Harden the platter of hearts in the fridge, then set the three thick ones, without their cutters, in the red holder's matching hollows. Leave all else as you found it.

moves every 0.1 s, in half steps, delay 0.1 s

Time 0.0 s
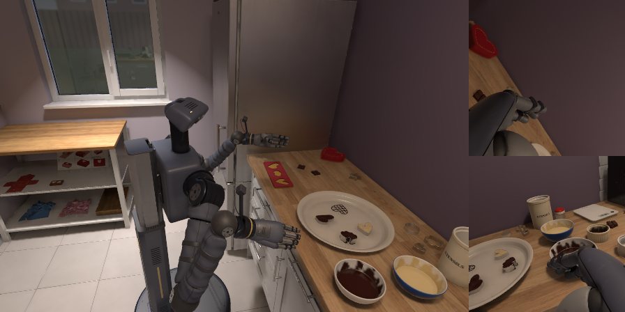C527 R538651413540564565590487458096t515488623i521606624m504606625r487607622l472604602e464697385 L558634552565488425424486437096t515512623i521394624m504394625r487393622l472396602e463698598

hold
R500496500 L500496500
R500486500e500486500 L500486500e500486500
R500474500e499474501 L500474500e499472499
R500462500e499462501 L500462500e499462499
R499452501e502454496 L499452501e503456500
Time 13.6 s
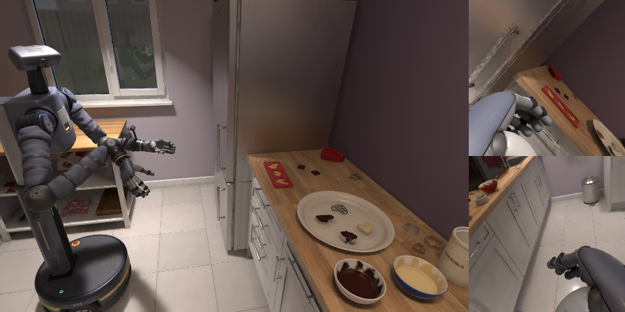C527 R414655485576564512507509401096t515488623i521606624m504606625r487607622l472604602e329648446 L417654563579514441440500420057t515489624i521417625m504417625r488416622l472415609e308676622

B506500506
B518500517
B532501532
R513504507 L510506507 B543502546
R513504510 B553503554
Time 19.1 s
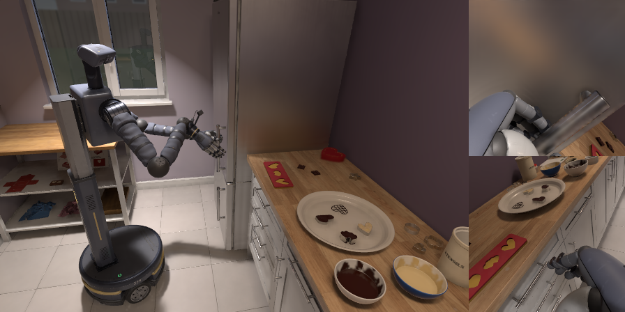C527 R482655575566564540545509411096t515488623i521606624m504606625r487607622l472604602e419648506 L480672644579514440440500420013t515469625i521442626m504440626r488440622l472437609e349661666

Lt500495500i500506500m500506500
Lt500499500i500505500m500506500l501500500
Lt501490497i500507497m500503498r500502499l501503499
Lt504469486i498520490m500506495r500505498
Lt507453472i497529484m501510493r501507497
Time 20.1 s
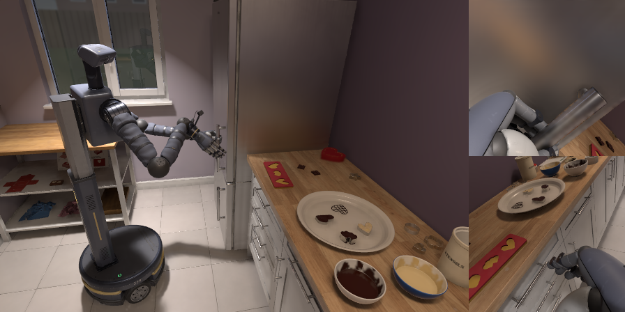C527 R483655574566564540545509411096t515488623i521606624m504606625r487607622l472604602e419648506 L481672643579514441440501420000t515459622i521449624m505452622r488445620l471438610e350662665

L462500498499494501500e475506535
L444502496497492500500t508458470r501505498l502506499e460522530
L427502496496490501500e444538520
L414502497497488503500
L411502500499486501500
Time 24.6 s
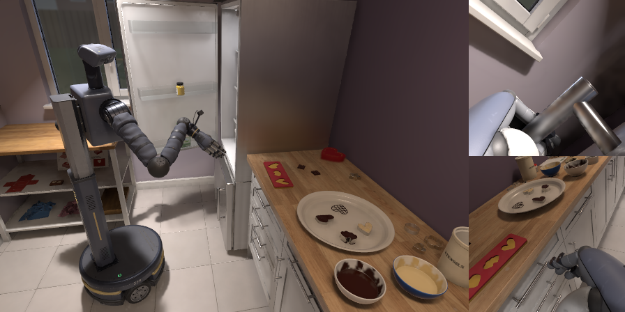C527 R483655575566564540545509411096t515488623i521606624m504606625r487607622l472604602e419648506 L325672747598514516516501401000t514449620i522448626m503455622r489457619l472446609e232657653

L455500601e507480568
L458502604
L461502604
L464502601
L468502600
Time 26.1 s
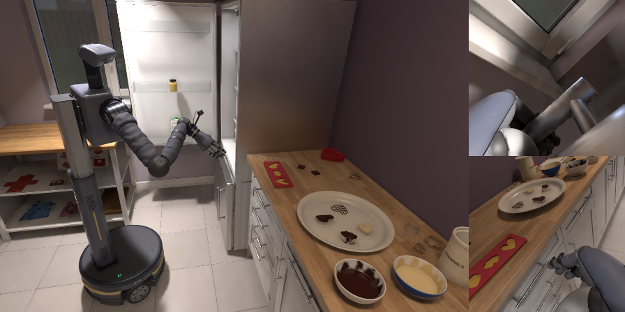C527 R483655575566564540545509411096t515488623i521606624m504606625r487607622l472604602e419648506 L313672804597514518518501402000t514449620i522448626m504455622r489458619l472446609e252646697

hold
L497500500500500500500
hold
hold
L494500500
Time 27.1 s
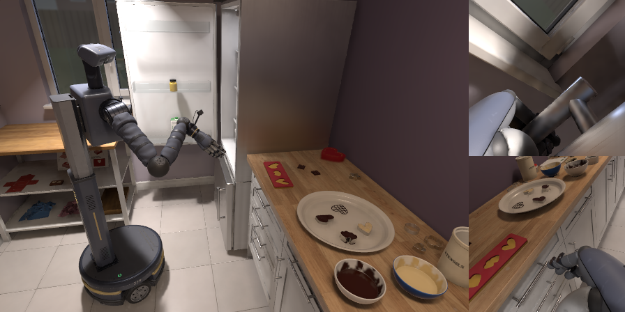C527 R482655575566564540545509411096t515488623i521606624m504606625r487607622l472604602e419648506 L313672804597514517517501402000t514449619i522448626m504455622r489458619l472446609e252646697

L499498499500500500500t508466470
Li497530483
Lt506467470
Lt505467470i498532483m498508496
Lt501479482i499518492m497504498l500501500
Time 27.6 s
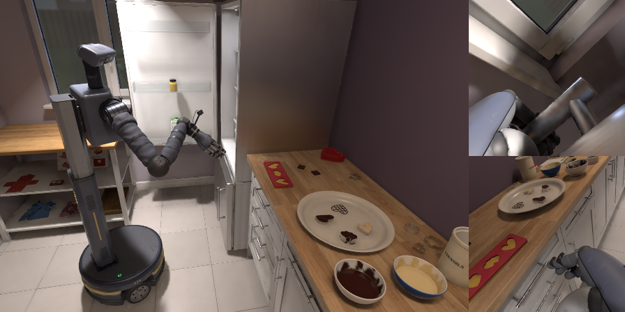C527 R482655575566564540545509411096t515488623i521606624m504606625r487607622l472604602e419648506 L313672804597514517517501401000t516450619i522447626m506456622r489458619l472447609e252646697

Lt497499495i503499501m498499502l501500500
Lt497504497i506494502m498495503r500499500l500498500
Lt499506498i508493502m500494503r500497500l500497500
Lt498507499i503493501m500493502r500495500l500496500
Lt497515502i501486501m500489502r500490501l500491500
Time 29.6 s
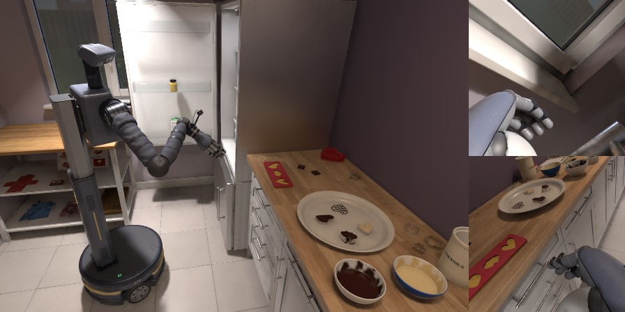C527 R482655575566564540545509411096t515488623i521606624m504606625r487607622l472604602e419648506 L291669802597515520520500402047t515485624i521423625m504422625r487422622l472419609e244641694

L445452472500474497500
L454450458501468499500
L475466430501468499500
L494486401501468499500
L509500386503470497500
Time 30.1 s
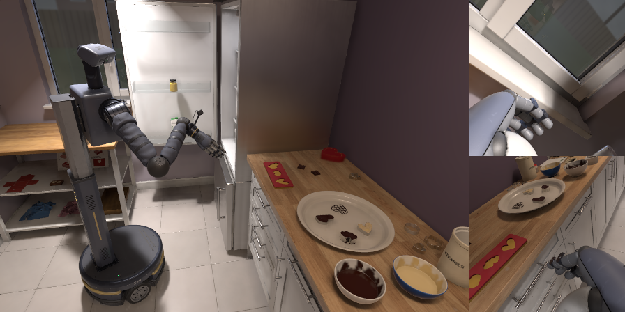C527 R482655575566564540545509411096t515488623i521606624m504606625r487607622l472604602e419648506 L279659791589514544544500410047t515484624i521423625m504422625r487422622l472419609e229639676

L517504382504474496500
L522508384503474494500e530580372
L526510386502474496500
L539508390502478496500
L557508401500482497500
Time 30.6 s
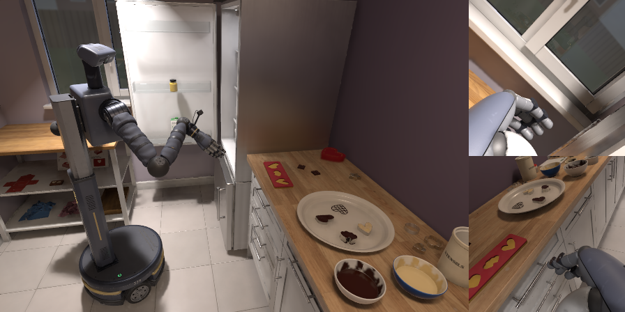C527 R482655575566564540545509411096t515488623i521606624m504606625r487607622l472604602e419648506 L282660761574511566567500425047t515484624i521423625m504422625r487422622l472419609e231659640

L581506420499490499500e568552435
L602504441496496498500e559542469
L610502461493502498500
L612500470493504498500
L612500473492506500500e543534528
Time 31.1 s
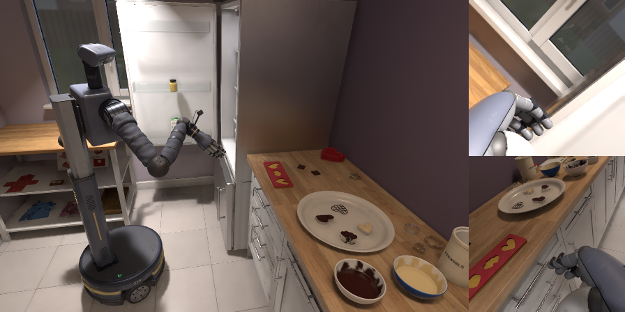C527 R482655575566564540545509411096t515488623i521606624m504606625r487607622l472604602e419648506 L305661744569513571572496431047t515484624i521423625m504422625r487422622l472419609e248672625

L612498473492506500500e522522551
L609500473492506500500e523520558
L609500473492504500500e551528545
L611498471492506500500e563530545
L610498470494506500500e561526547
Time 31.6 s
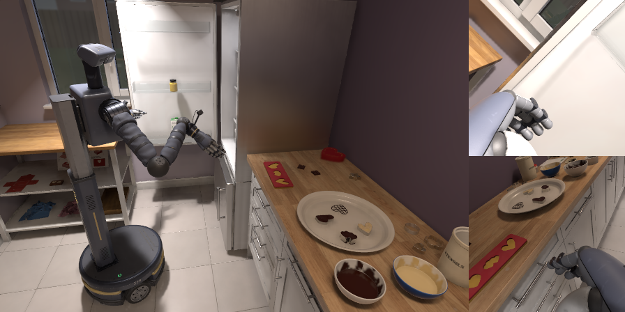C527 R482654575566564540545509411096t515488623i521606624m504606625r487607622l472604602e419648506 L338661735572518567569490428047t515484624i521423625m504422625r487422622l472419609e264682638

L607496467496508501500e557520545
L604494461496512501500e554514545
L601492455499516501500e554510534
L599490453501518501500e549508536
L596486447503520503500e540502542
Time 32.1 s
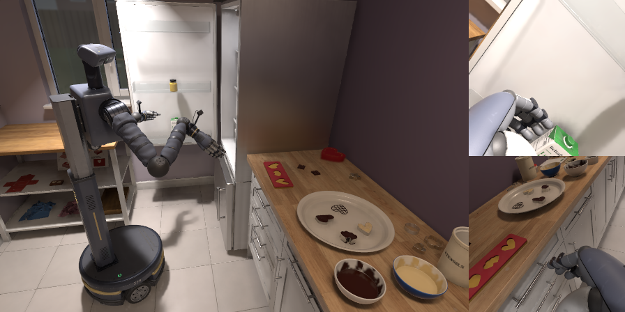C527 R482655575566564540545509411096t515488623i521606624m504606625r487607622l472604602e419648506 L363660725578520560562489422047t515484624i521423625m504422625r487422622l472419609e277686647

L592484442504522504500e540502531
L590484441506524503500e546502519
L592482440506526503500e545498535
L590482441506526503500e547496538
L589482442506524503500e550492541
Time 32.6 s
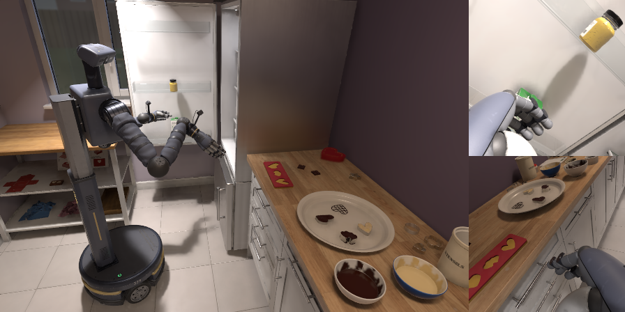C527 R482655575566564540545509411096t515488623i521606624m504606625r487607622l472604602e419648506 L389655709588520543545495411047t515484624i521423625m504422625r487422622l472419609e289686655

L585484444506522503500e553488541
L576484449506522503500e550488532
L557488462504518502500e538490528
L539492474501512501500e528488532
L519496488e512490524
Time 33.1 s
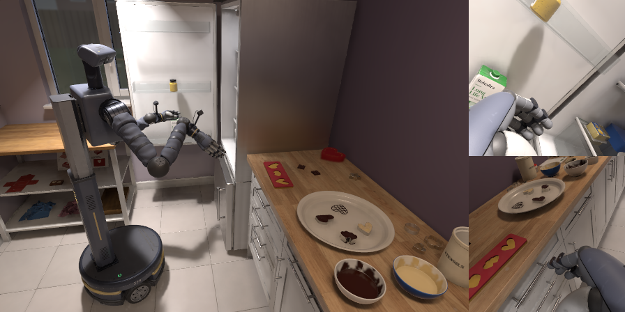C527 R482655575566564540545509411096t515488623i521606624m504606625r487607622l472604602e419648506 L409651696594521528529500404047t515484624i521423625m504422625r487422622l472419609e302684664

L506498497500502500500
hold
hold
hold
B500500497
B501500490
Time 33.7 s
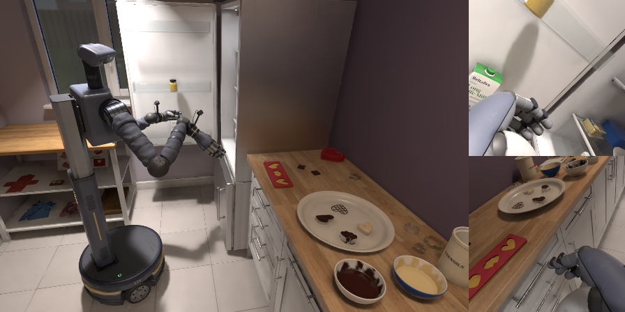C527 R482655575566564540545509411096t515488623i521606624m504606625r487607622l472604602e419648506 L410651695594521527527500404047t515484624i521423625m504422625r487422622l472419609e304682667

B503500481
B504500472
R501500499 L503502497 B504500463
R500500497 L503500497 B505500456
R499500496 B506500450
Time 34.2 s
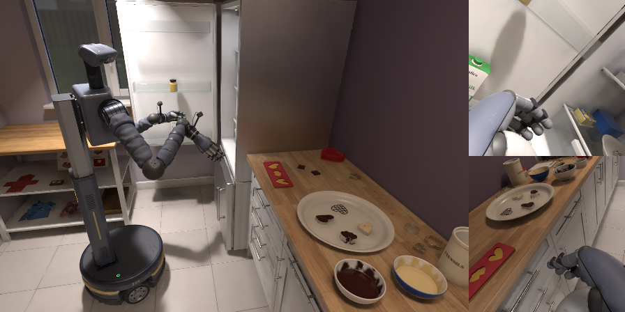C527 R482655563569564535538509408096t515488623i521606624m504606625r487607622l472604602e414648499 L419651688596521520520500402047t515484624i521423625m504422625r487422622l472419609e311682669

B507500444
B508500438
L501500499 B509499432
R500500497 B509499426
B509499421
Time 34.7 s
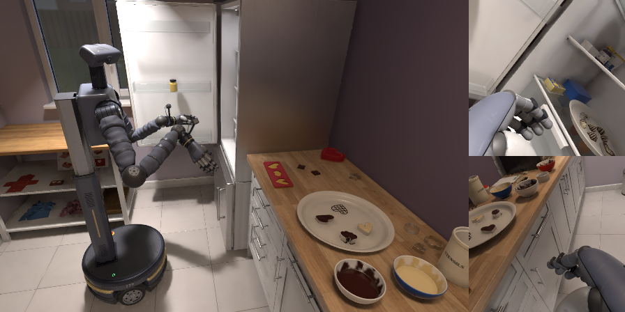C527 R477655531574564520518509402096t515488623i521606624m504606625r487607622l472604602e397648483 L441651667598521500500500400047t515484624i521423625m504422625r487422622l472419609e332682670

B510499419
B511499416
B511499413
B511499411
B511499411
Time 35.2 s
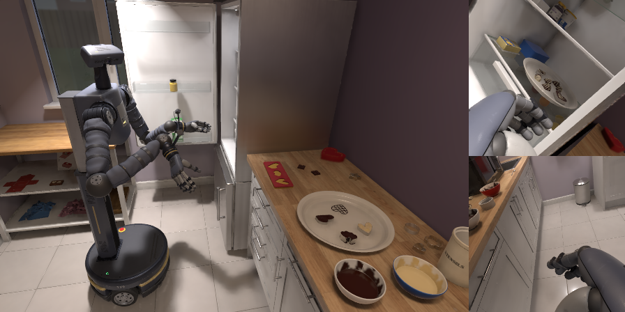C527 R456655485577564495486509401096t515488623i521606624m504606625r487607622l472604602e361648464 L466651625593521468468500405047t515484624i521423625m504422625r487422622l472419609e366682662

B511499411
L499500499 B511499412
B511499414
B511499416
B510499419
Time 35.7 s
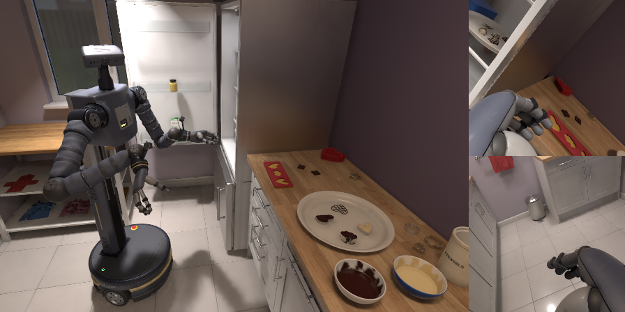C527 R427655452572564474459509409096t515488623i521606624m504606625r487607622l472604602e333648459 L475651583580521444443500418047t515484624i521423625m504422625r487422622l472419609e387682649

B509499424
B509499429
L500498503 B509500434
B508500440
R501500501 B507500446
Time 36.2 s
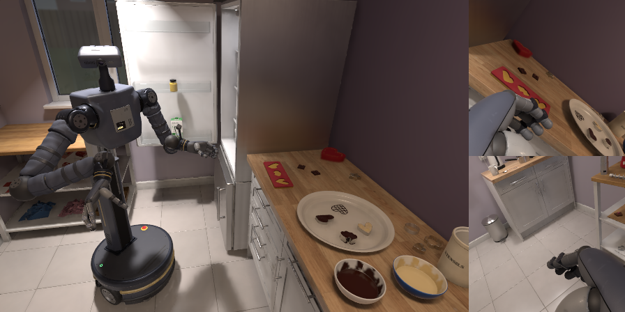C527 R391655430563564456436509424096t515488623i521606624m504606625r487607622l472604602e303648461 L473651543562521424423500437047t515484624i521423625m504422625r487422622l472419609e406682630

L500500503 B506500453
R501498501 B505500460
B504500468
B503500476
R501500501 B502500485
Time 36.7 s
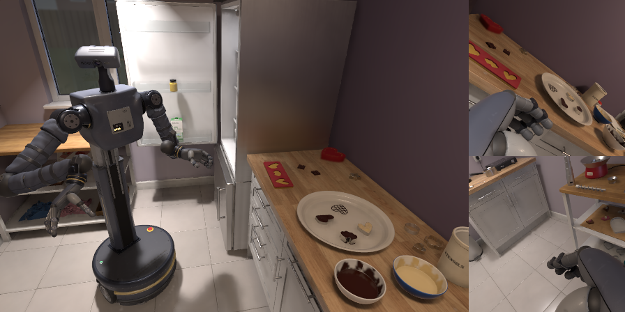C527 R367655421554564446424509435096t515488623i521606624m504606625r487607622l472604602e285648466 L467651520549521415413500450047t515484624i521423625m504422625r487422622l472419609e414682616

R503500503 L501500504 B501500493
B503500499
B508500504
B516500508
B524500510
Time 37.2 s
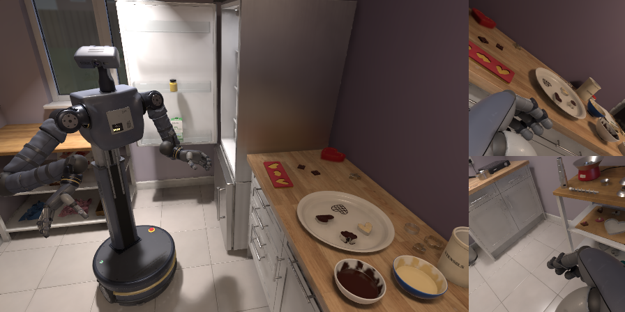C527 R366654419553564444423509437096t515488623i521606624m504606625r487607622l472604602e287648465 L467651516547521414412500452047t515484624i521423625m504422625r487422622l472419609e418682613

B532500511
B539500513
B545500516
B551501520
R504500499 B557501524
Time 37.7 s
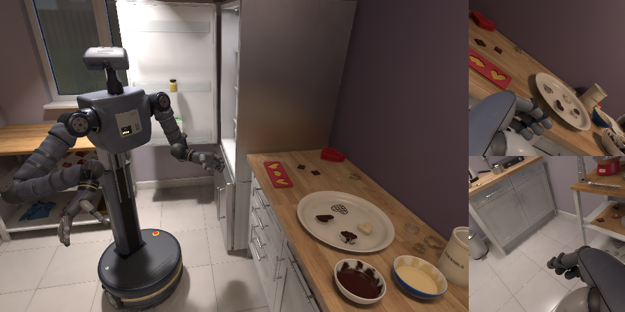C527 R391655409556564448427509433096t515488623i521606624m504606625r487607622l472604602e312648449 L486651511551521417415500447047t515484624i521423625m504422625r487422622l472419609e433682605

B562501526
B566501527
B568502530
L501500501 B570502531
B572502530
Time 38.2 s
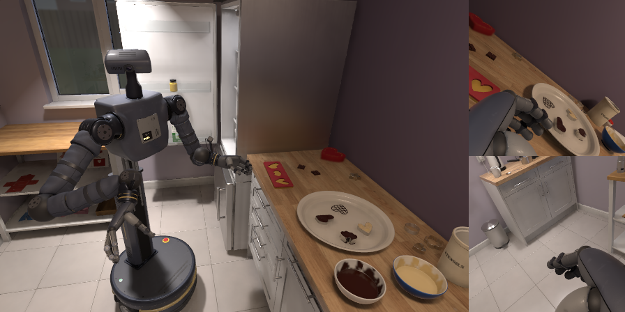C527 R432655396561564453433509426096t515488623i521606624m504606625r487607622l472604602e345648430 L518651507559521422420500440047t515484624i521423625m504422625r487422622l472419609e453682596

B573502529
B572502530
B571502530
B569502529
B565502527
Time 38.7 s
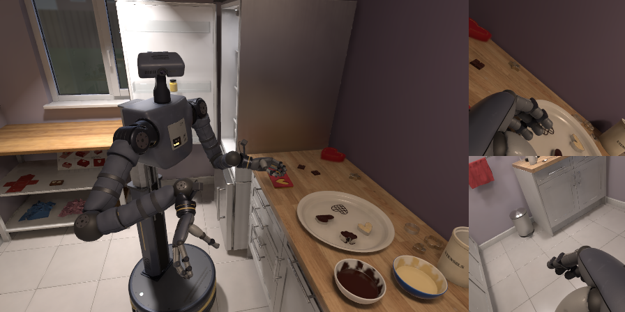C527 R484655385566564460442509419096t515488623i521606624m504606625r487607622l472604602e394648410 L557651505567521429428500431047t515484624i521423625m504422625r487422622l472419609e483682587

B561501525
B556501523
B551501522
B545501520
B538501516
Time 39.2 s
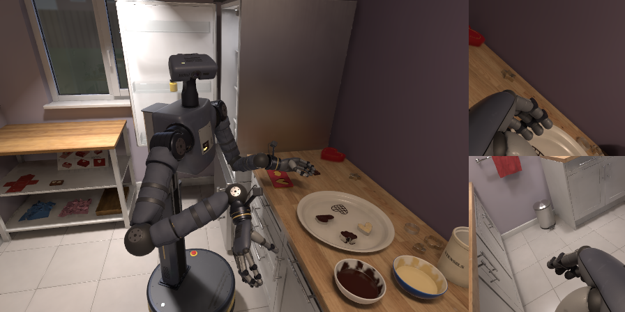C527 R528655381569564467450509414096t515488623i521606624m504606625r487607622l472604602e436648397 L589651507574521436434500425047t515484624i521423625m504422625r487422622l472419609e508682581

R496498501 L497498500 B531501513
B523501509
B515500505
B507500503
hold
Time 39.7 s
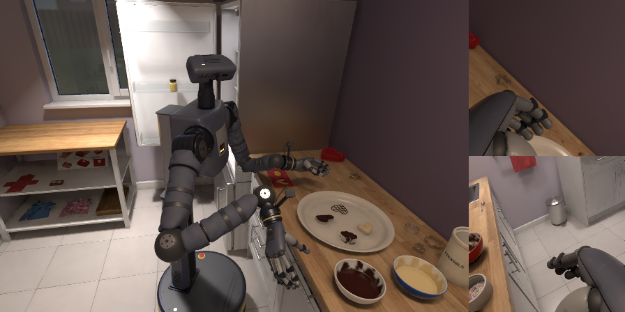C527 R549655380570564469453509412096t515488623i521606624m504606625r487607622l472604602e456648392 L605652508576521439438500422047t515484624i521423625m504422625r487422622l472419609e520682579

hold
hold
hold
hold
hold
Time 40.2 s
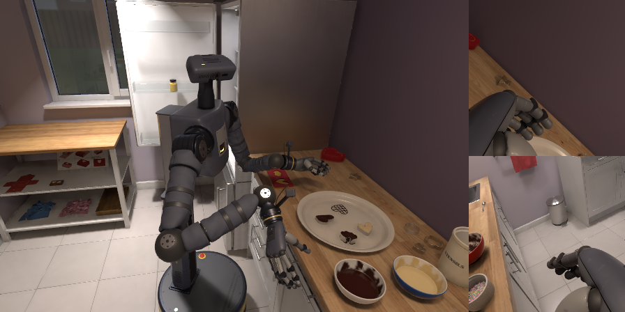C527 R549655380571564470454509412096t515488623i521606624m504606625r487607622l472604602e456648392 L605651509577521439438500422047t515484624i521423625m504422625r487422622l472419609e520682579

hold
R514500509503498500500t500501501i500499501m500498500r500498500l500499501 L507502504501500504500t500498500i500501500m500502500r500502500l500502500
R534502520504496502500t500510501i500490501m500490500r500490500l500493504 L515504510501500510500t500495500i500504500m500505500r500505500l500506500
R559504535507494502500t500511501i500487501m500488500r500488500l500492504 L529508516500500517500
R577506545510492502500t500515501i500487500m500488500r500488500l501492504 L538510522501498524500t500496500i500504500m500505500r500505500l500506500
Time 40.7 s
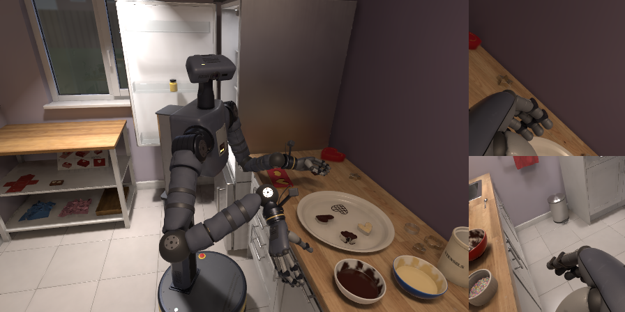C527 R553655382571565472455511411096t515491624i521602625m504603625r488603622l472602603e461650393 L606652510576524439438498422044t515483624i521424625m504424625r487424622l472422609e521682579

R581506561513490502500t500513500i500488500m500488500r500488500l501491504 L545512526502498528500t500496500i500504500m500505500r500505500l500504500
R575508575513488502500t500513500i500488500m500488500r500488500l500492503e586522534 L545514529502498531500t500496500i500504500e540482495
R562506590514486500500t500512500i500487500m500488500r500488500l500490502e577518537 L543512531501500533500t500499500i500501500m501500500e544480497
R549506600516486502500t500512500i500488500m500488500r500488500l500487501e568520542 L539510532501500533500t500490498i500504499m501503499e543478492
R545506601516486502500t500510500i500488500m500488500r500488500l500489500e568520548 L536508532502498534500t500498500i500501500m500501500e543478490
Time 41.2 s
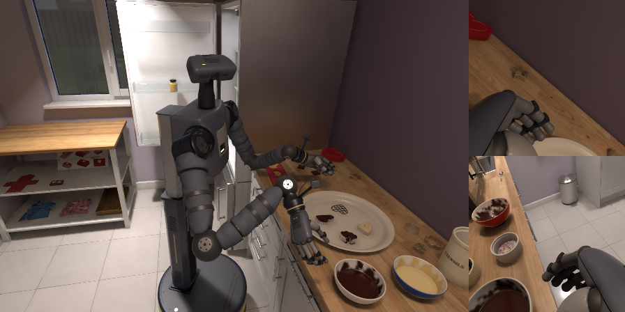C527 R572657400572568486463520409056t515512624i521581625m504583625r488583622l472588609e483657402 L617656517568543440441483421032t515477624i521430625m504431625r487431622l472428609e530678578

R549504600516486502500t500509500i500495500m500489500r500490500l500490500e567514549 L533506532504498533500t500490498i500504499m500503499e544474488
R552504597516486502500t500502500i500495500m500495500r500495500l500497500e568510554 L531504529504500533500t500503501i500500501m500499501e543472490
R555504594516486502500t500502500i500498500m500497500r500497500l500496500e565506557 L528502529501500533500
R555502589514488503500t500502500l500496500e560502554 L523500527501498530500
R551502579513490502500t501514497i500493498m500495499e554498551 L518500524502498526500
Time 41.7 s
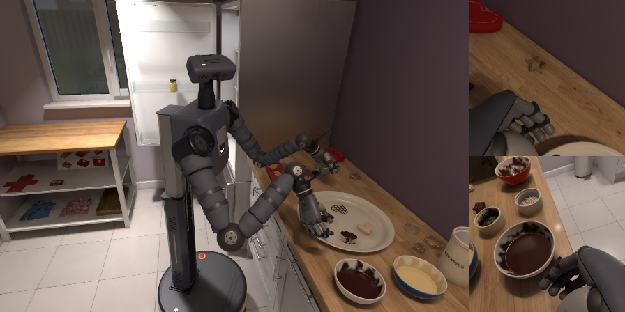C527 R585658428571570505474532409033t515522624i521569625m504570625r488570622l472575610e501661416 L625658525552562442449467420026t515473624i521432625m504432625r487431622l472428609e541672575

R540500559510492502500t500503500i500498500m500499500e539498538 L511500517501500518500
R526500539507494502500t500499500i500501500 L507498510501500513500
R512500519504496499500 L503498506
R503500506501498499500
hold
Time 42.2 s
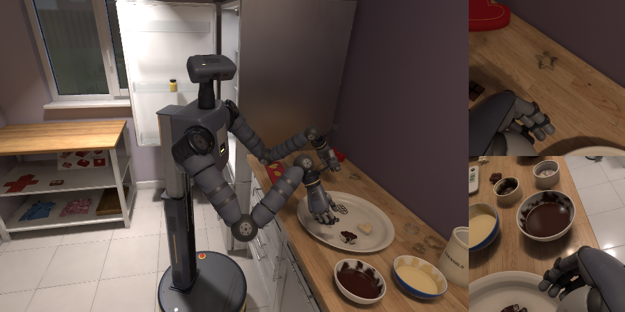C527 R595659442569571515480539410028t515526624i521568625m504568625r488569622l472571610e511661425 L628658529542570443455461419029t515475624i521431625m504431626r487431622l472428609e547667573

hold
hold
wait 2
L500500497
hold
L500500500
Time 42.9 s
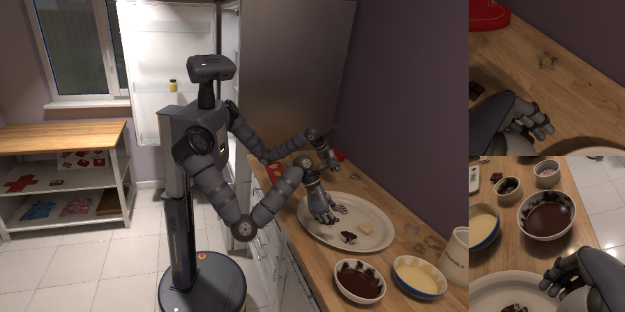C527 R595659442569570515480539410029t515525624i521569625m504568625r488569622l472571610e510661425 L628659529542570443456461419029t515475624i521431625m504431626r487431622l472428609e547667573

hold
hold
Lt500517500i500509500m500509500r500512501l499513500
Lt500531500r500515498l501518498
Lt500530500r501516496l503517497
Lt500523498r501510496l504511497
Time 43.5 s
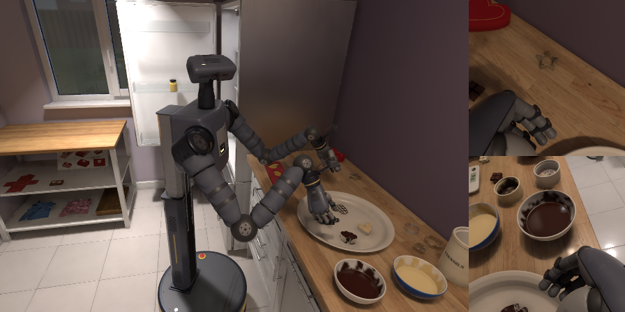C527 R595659442569570515480539410029t515525624i521569625m504568625r488569622l472571610e510661425 L628659529542570443456461419042t515496625i521439626m504439626r487443621l472442608e547667573

hold
hold
hold
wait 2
Rt500482500i500491500m500491500r500487500l500486500
Rt500470501r500484498l502481497
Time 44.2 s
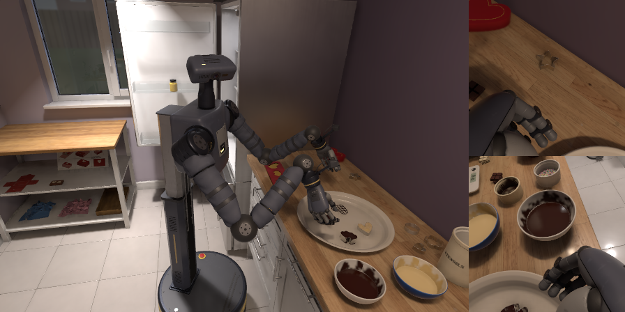C527 R595659442569570515480539410029t515524624i521568625m504568625r488569622l472571610e510661425 L628659529542570443456461419057t515512623i521440625m504440626r488450618l475450606e547667573

Rt501471500r501484497l504482496
Rt500478498i500497500r501491497l503491496
hold
Rr500498499
hold
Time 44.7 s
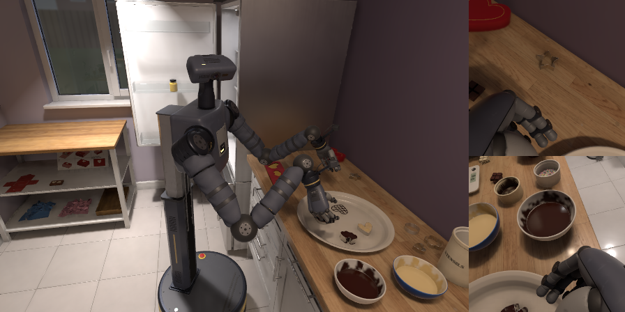C527 R595659442569570515480539410056t515489623i521560625m504560625r488551619l475551605e510661425 L628659529542570443456461419057t515512623i520440625m504440626r488450618l475450606e547667573

hold
hold
R495508489 L495512491
R488520479 L489524483
R480536464 L484540474
R475548457 L481552471e477518505
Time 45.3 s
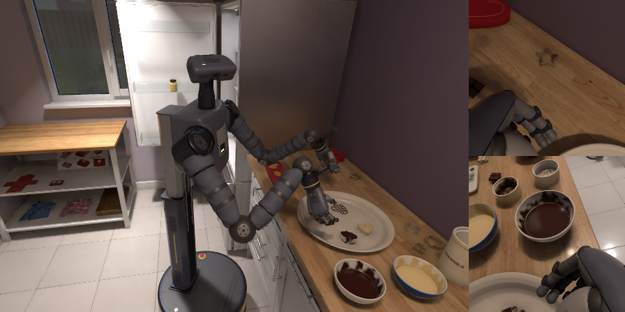C527 R594661440569571515480539410057t515488623i521559625m504560625r488550618l475550605e508662423 L627661528542570443456461419057t515512623i521440625m504440626r488450618l475450606e545668573

R481558466 L486562477e480514519
R492562480 L496562490e481512524
R500564494 L503562497e480514517
R504562499 L504562499e479514509
R509558497 L507556496e483510502
